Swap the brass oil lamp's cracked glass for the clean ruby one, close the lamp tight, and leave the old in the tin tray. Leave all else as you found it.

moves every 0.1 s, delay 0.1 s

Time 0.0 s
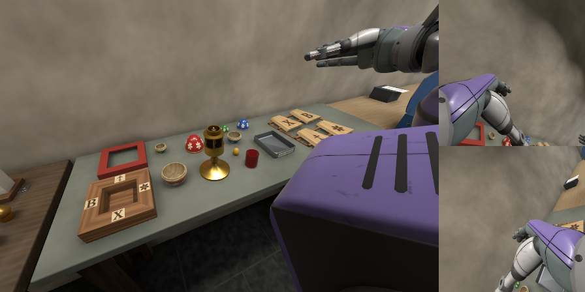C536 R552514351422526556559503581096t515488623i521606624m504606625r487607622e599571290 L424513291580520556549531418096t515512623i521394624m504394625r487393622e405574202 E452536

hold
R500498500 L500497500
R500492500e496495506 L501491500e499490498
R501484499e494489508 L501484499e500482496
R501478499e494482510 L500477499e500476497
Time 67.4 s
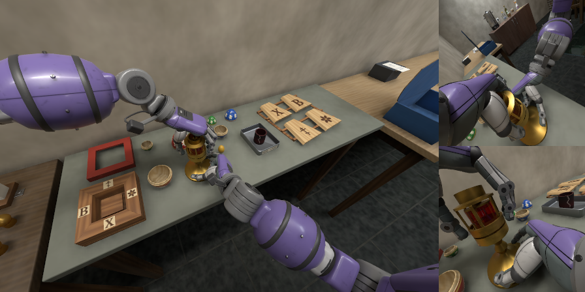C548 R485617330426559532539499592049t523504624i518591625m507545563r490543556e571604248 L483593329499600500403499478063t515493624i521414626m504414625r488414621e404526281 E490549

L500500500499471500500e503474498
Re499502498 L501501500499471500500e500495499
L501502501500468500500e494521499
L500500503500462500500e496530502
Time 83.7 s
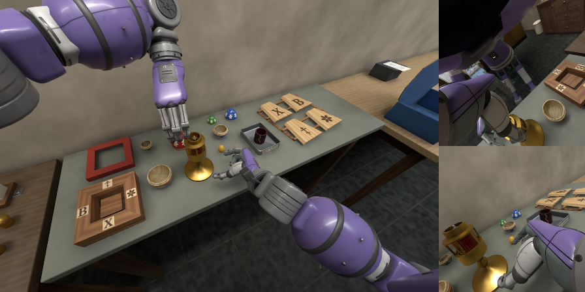C548 R502605325427560531539500592050t515502625i515592626m507543574r490540566e590595245 L472569328500600500479500598074t515498625i521408626m504409626r487408621e429520293 E490549

R530489501 L465489494e476489487
R523491500 L473492496500500500500e483493491
R515494500 L483495498
R506498501 L493499499
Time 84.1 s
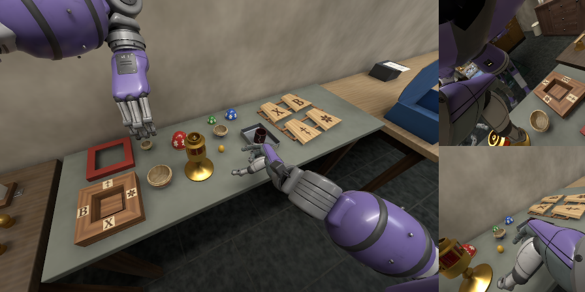C548 R516601325427560531539500592052t515501624i515593626m507543574r490540566e603585244 L455563326500600500479500598074t515498625i521408626m504409626r487408621e418515287 E490549

R502500501 L499500500
hold
hold
hold
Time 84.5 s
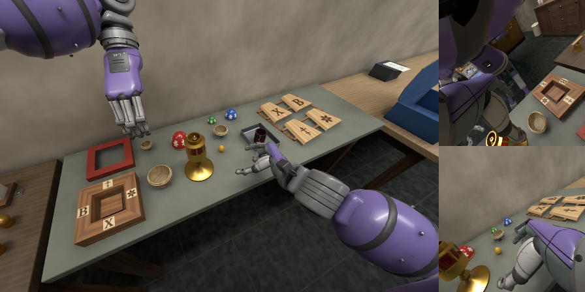C548 R518600325427560531539500592052t515501624i515593626m507543574r490540566e604583243 L452562325500600500479500598074t515498625i521408626m504409626r487408621e418515287 E490549

hold
L500500499
hold
hold
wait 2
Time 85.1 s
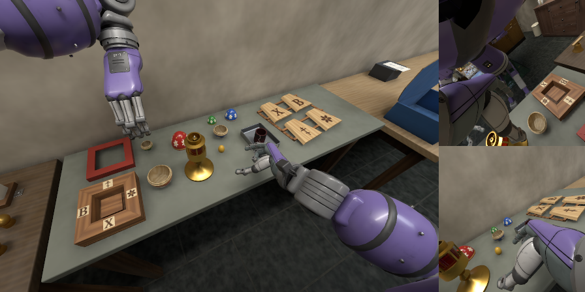C548 R518600325427560531539500592052t515501624i515593626m507543574r490540566e604583243 L452562325500600500479500598074t515498625i521408626m504409626r487408621e417515287 E490549

hold
hold
hold
hold
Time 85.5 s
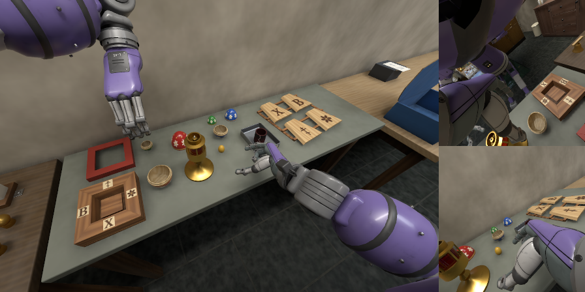C548 R518600325427560531539500592052t515501624i515593626m507543574r490540566e604583243 L452562325500600500479500598074t515498625i521408626m504409626r487408621e417515287 E490549

hold
hold
hold
hold
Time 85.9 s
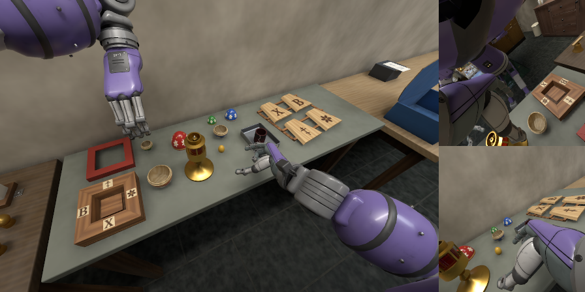C548 R518600325427560531539500592052t515501624i515593626m507543574r490540566e604583243 L452562325500600500479500598074t515498625i521408626m504409626r487408621e417515287 E490549

done
